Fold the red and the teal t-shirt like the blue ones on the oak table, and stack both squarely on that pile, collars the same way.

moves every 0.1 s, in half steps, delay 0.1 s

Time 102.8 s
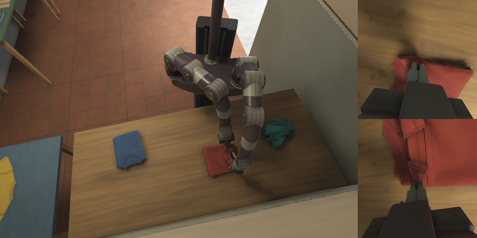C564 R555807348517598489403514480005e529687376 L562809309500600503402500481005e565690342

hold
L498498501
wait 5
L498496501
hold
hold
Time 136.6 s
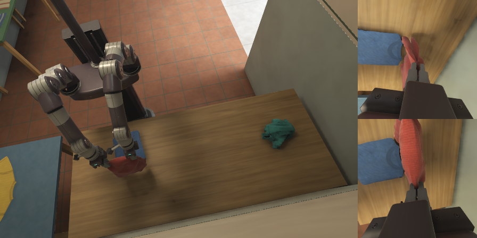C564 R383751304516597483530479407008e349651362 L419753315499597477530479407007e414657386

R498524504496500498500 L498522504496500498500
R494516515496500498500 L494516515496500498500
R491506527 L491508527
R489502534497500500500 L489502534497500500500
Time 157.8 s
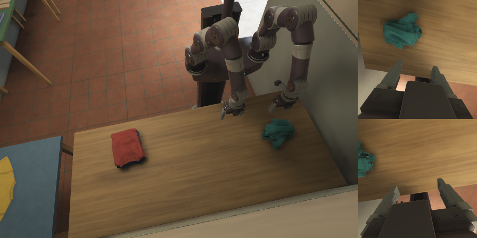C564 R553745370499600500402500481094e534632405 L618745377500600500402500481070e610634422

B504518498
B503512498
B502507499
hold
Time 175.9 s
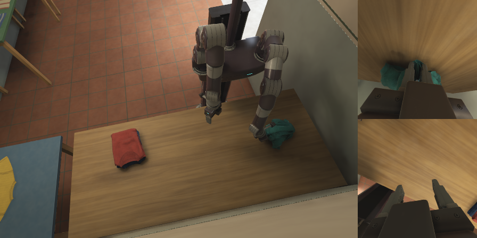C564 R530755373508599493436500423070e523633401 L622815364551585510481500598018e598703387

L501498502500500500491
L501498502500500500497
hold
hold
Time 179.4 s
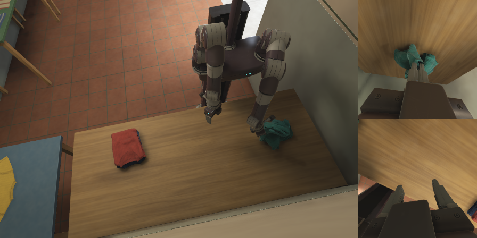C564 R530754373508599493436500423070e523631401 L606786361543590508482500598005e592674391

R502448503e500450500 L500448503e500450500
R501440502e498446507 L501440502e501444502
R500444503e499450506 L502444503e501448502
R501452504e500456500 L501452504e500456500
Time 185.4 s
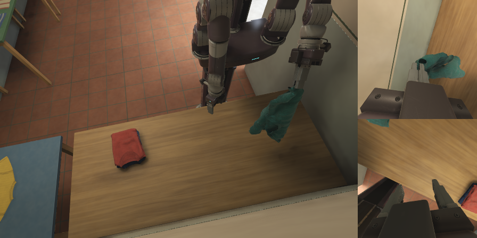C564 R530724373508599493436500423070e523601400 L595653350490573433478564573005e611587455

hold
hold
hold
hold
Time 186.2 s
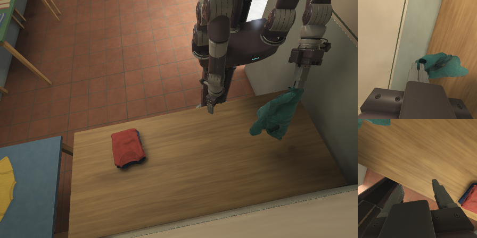C564 R530724373508599493437500423070e523601400 L595653350490573433478564573005e611587455

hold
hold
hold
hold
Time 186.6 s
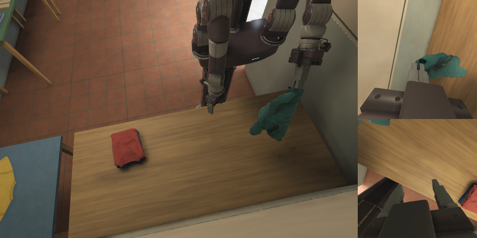C564 R530724373508599493437500423070e523601400 L595653350490573433478564573005e611587455

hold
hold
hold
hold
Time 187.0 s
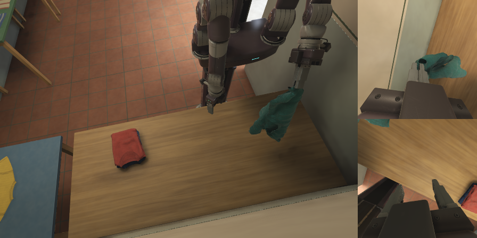C564 R530724373508599493437500423070e523601400 L595653350490573433478564573005e611587455

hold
R497500500
R493502488497498502500
R482506468489498506500
R473510444482498507500
R466514422476496509500
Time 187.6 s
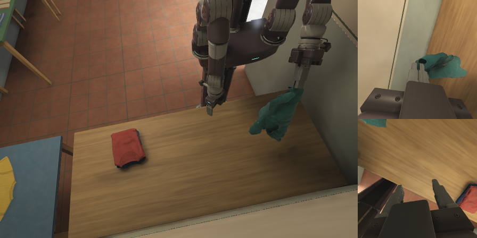C564 R529724370506599492437497422070e523602398 L595653350490573433478564573005e611587455

R462514405469494509500
R463512386461492508500e484536467 Le500502500
R468510374456488502500e478538456
R482506369452486495500e471548451
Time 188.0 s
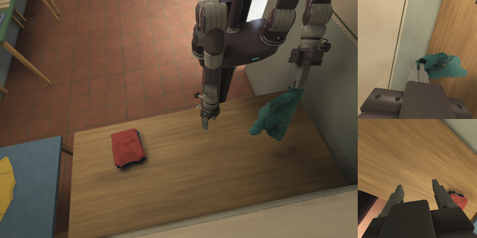C564 R520728348500595469442475423070e520609392 L595653350490573433478564573005e611587455

R496502370452482488500e468554457 Le499494498
R510498382453476479500
R526498405455470469500
R542498433462466462500
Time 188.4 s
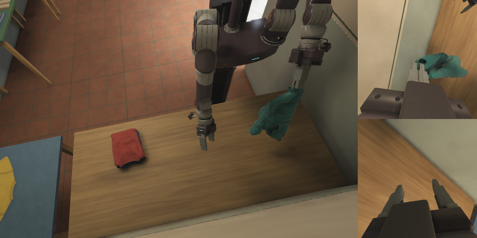C564 R518730320514579440449454427070e513620381 L595653350490573433478564573005e611587455

R548498467471460454500
R551502503483456450500e448578480 Le499502498
R547506537494454448500e450578486
R540510566506450449500e451578490 Le500502500
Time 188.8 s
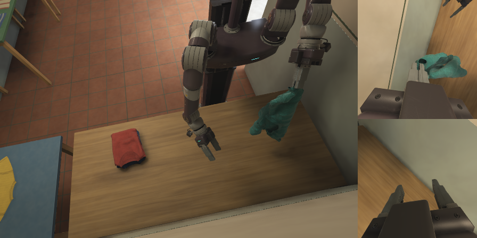C564 R528730311554554435455453424070e503636375 L595653350490573433478564573005e611587455

R528512586515450455500e453574496 Le499498498
R515514598522452460500e459566497
R504514604527456466500e463564502 Le499500498
R495512599527460473500e469556507 Le500496497
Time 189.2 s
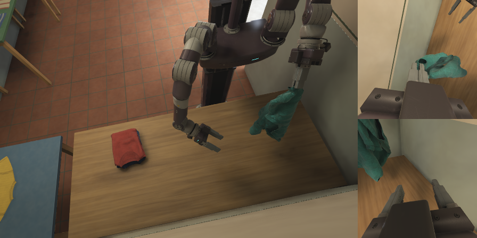C564 R534734327587534466473474407070e493651373 L595653350490573433478564573005e611588455

R490508590524466478500e475546504
R489506576520472484500e481538505 Le500502500
R490502554517478489500
R493500533511486494500
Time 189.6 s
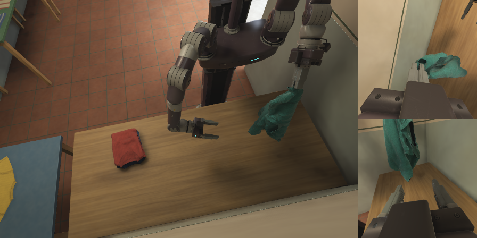C564 R532736346597522494495495400070e487661375 L595653350490573433478564573005e611588455

R498500517
hold
hold
hold
R519498505502498486500
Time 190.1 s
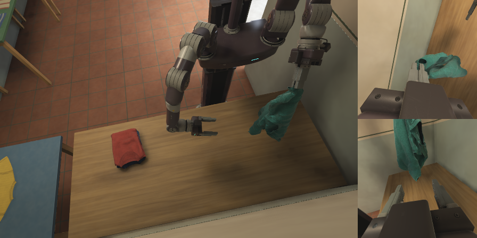C564 R531737351598520501501500400070e486663375 L595653350490573433478564573005e611587455

R537500508502498473500
R543502509501498469500
R543502509502498468500
R543502509502500468500
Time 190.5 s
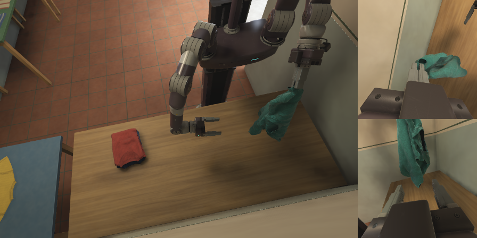C564 R537737351600504503503500400070e489672374 L595653350490573433478564573005e611587455

R540500509502500470500
R523498507499500483500
hold
hold
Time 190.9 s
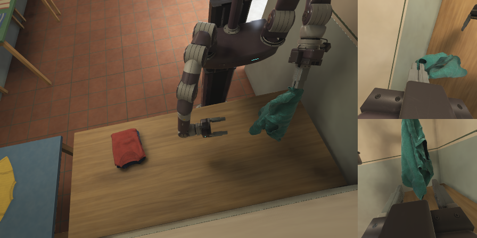C564 R544738352599484504504501400070e495683373 L595653350490573433478564573005e611587455

hold
hold
hold
hold
R505498503500500500497
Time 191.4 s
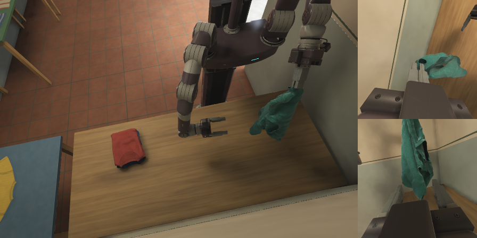C564 R544738352599483504504500400070e495683373 L595653350490573433478564573005e611587455

R524492501500498503500
R544488501499496506496
R553486499501496507500
R553484499501498507497
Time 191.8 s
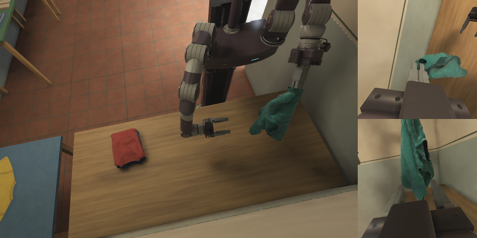C564 R549736352599485505505500400063e499681372 L595653350491573433478564573005e611587455

R552484502499498508500
R551486500499498508496
R550486498498496507500
R551486500498496507496
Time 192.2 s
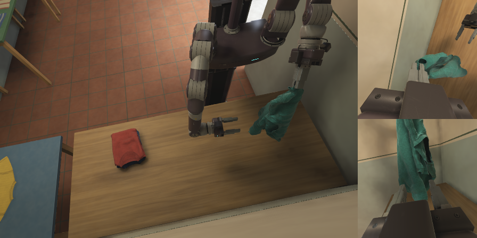C564 R561733351599491507507500400056e507674369 L595653350490573433478564573005e611587455

R553484499501498507500
R551486500501498507500
R542490502
R534496504
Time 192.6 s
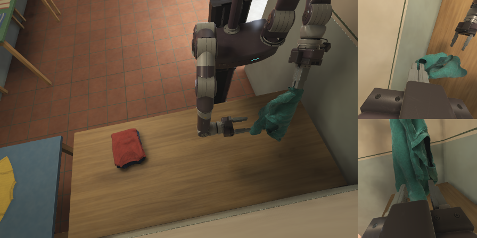C564 R571731350599496509509501400052e516668368 L595653350490573433478564573005e611587455

R531498506
R529498507
R531496506
R531496506
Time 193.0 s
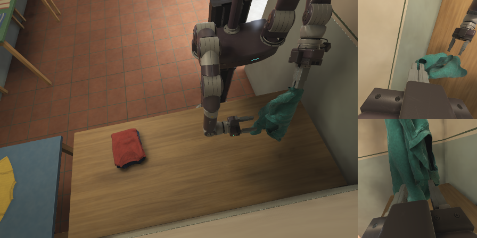C564 R580730351599497509509500400052e522667368 L595653350490573433478564573005e611587455

R531498506
R529498505
R529498505
R528498506
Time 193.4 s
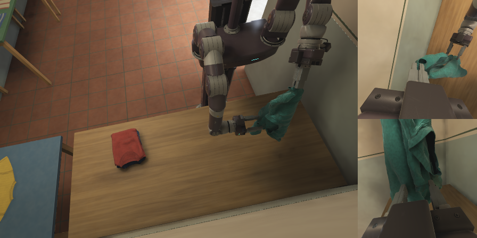C564 R587730351599497509510500400052e527667369 L595653350490573433478564573005e611587455

R517498505
hold
hold
hold
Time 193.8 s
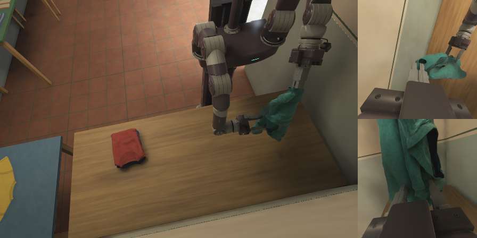C564 R591730352599497510510500400052e530667369 L596653350490573433478564573005e611587455

hold
hold
R500496503500500500497
hold
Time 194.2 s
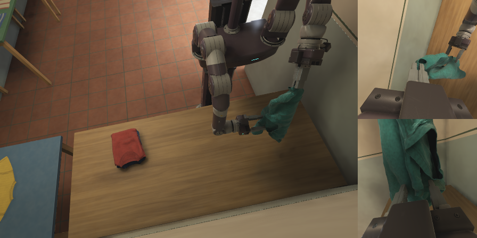C564 R591730352600497509509500400052e530667369 L595653350490573433478564573005e611587455

hold
hold
hold
hold
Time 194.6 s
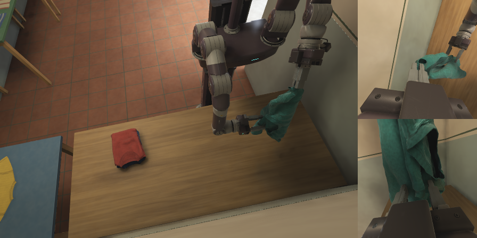C564 R591729352600497509509501400049e530667369 L595653350490573433478564573005e611587455

hold
hold
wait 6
R498498504500500500490
R498498507500500500478
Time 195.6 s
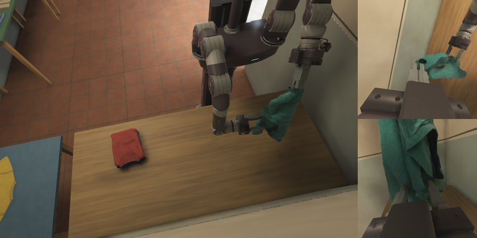C564 R591729352600497509509500400049e530667369 L595653350490573433478564573005e611587455

hold
R501496507498500501490
R501496507
R501498507500500500492
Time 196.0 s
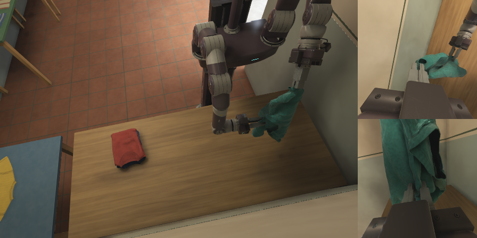C564 R591729353600497509509500400017e530666369 L595653350490573433478564573005e611587455

R499498508500500500492
R498498507500500500497
hold
R500498503
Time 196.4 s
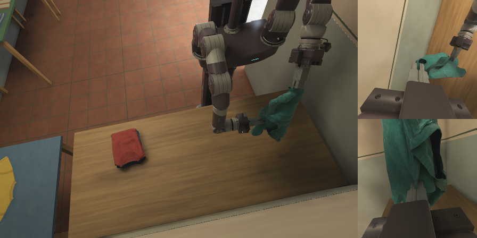C564 R591729354600497509509500400005e530666369 L595653350490573433478564573005e611587455

hold
hold
R500498503500500500490
hold
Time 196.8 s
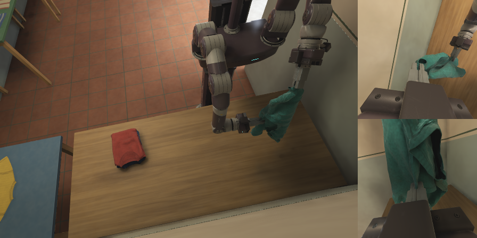C564 R591729354600497509509500400004e530666369 L595653350490573433478564573005e611587455

hold
hold
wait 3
R479494499
R457488494
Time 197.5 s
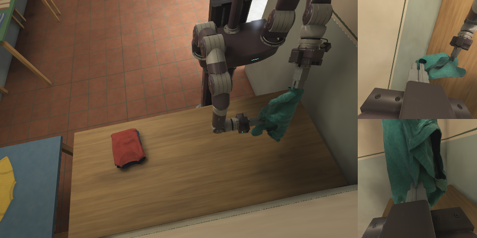C564 R591729354600497509509500400004e530666369 L595653350490573433478564573005e611587455

R450486492
R451486493
R451486493
R453486492
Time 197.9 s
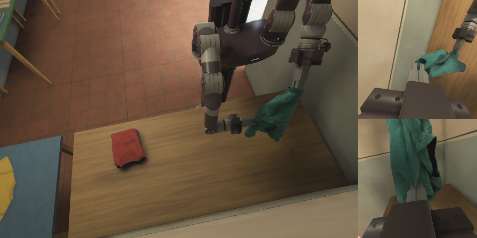C564 R579726352600497509509501400004e522663369 L595653350490573433478564573005e611587455

R453488492
R455488492
R473490496
R493496501
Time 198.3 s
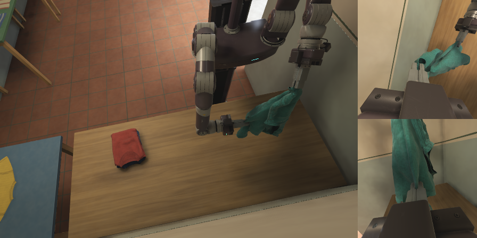C564 R570724350600497509509501400004e513662369 L595653350490573433478564573005e611587455

hold
hold
hold
hold
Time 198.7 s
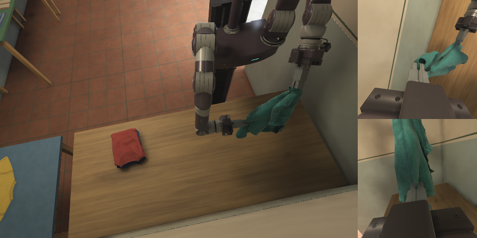C564 R569724349600497509509501400004e513662369 L595653350490573433478564573005e611587455

hold
R502498503
hold
hold
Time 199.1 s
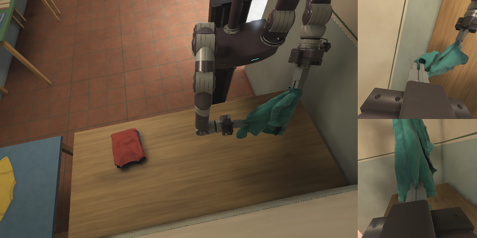C564 R569724350600497509509501400004e513662369 L595653350490573433478564573005e611587455

hold
hold
hold
hold
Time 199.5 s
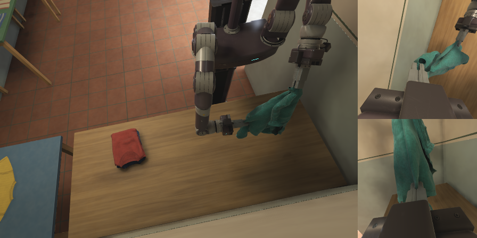C564 R569724350600497509509501400004e513662369 L595653350490573433478564573005e611587455

hold
hold
hold
hold
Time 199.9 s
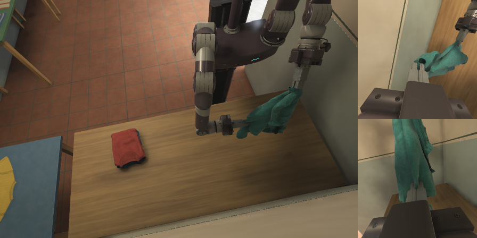C564 R569724350600497509509501400004e513662369 L595653350490573433478564573005e611587455

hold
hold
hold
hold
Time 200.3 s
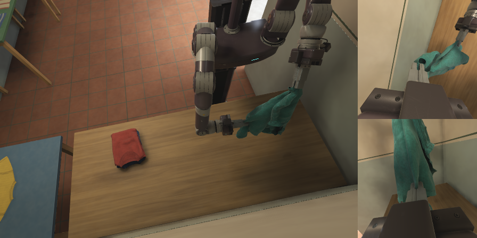C564 R569724350600497509509501400004e513662369 L595653350490573433478564573005e611587455

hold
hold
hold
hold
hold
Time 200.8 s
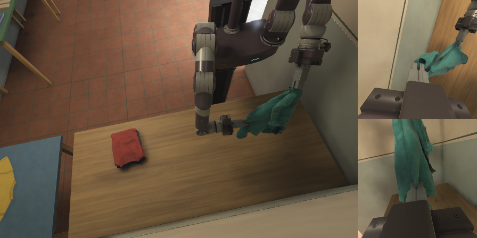C564 R569724350600497509509501400004e513662369 L595653350490573433478564573005e611587455

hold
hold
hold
R514502504
R531506506
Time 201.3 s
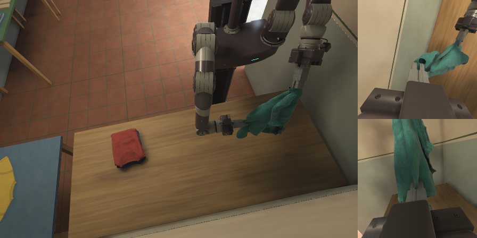C564 R569724350600497509509500400004e513662369 L595653350490573433478564573005e611587455

R536508507
R536508507
R535508508
R533508507
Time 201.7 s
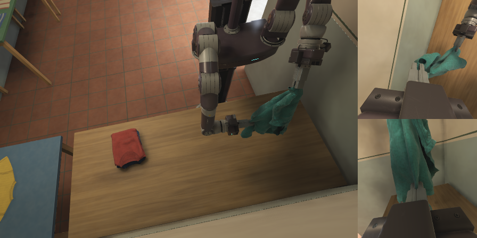C564 R577726350600497509509500400004e518663368 L595653350490573433478564573005e611587455

R533508507
R533508507
R533508507500500500500
R532508508500500500518
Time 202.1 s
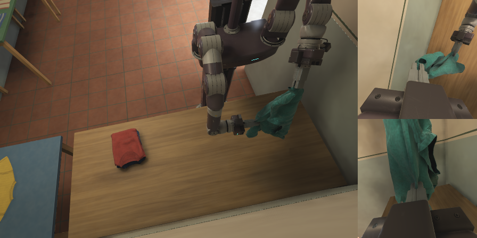C564 R584728351600497509509500400004e524665369 L595653350490573433478564573005e611587455

R518504506
R505500503
hold
hold
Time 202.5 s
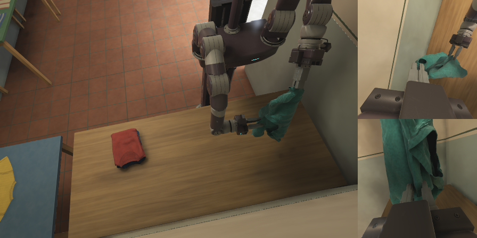C564 R588729352600497509510501400022e528667369 L596653350490573433478564573005e611587455

hold
hold
hold
hold
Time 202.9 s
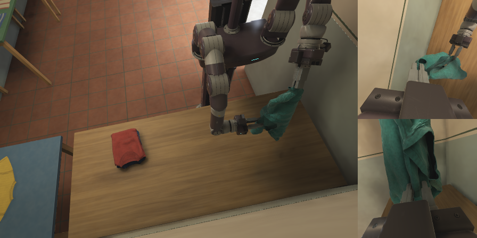C564 R588729352600497509509501400022e528667369 L595653350490573433478564573005e611587455

hold
hold
hold
hold
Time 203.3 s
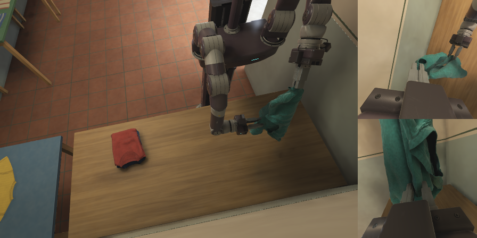C564 R588729352600497509509501400022e528667369 L595653350490573433478564573005e611587455

hold
hold
hold
hold
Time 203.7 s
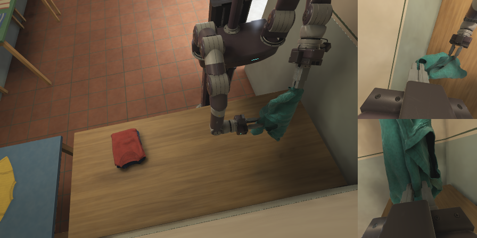C564 R588729352600497509509501400022e528667369 L595653350490573433478564573005e611587455

hold
hold
hold
hold
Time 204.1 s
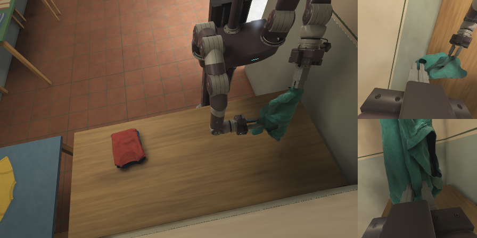C564 R588729352600497509509501400022e528667369 L595653350490573433478564573005e611587455

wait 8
R501500502500500500487
R501502502500500500478
hold
R496498501
R480492498
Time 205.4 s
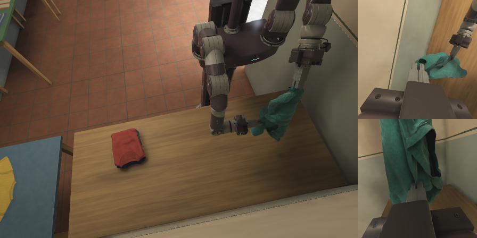C564 R588730352600497509509501400003e528667369 L595653350490573433478564573005e611587455

R465486495
R457484494
R454484493
R457484494
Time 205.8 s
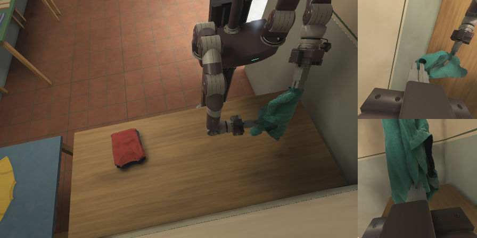C564 R582728350600497509509501400003e523665368 L595653350490573433478564573005e611587455

R458482495
R458482495
R458484493
R458484493
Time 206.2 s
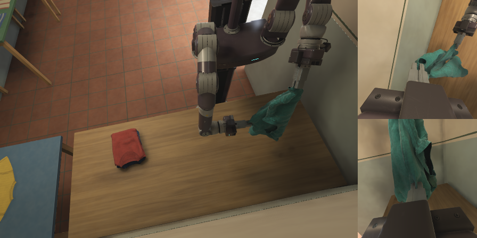C564 R573725349600497509509501400003e515662368 L595653350490573433478564573005e611587455

R459484494
R476490499
hold
hold
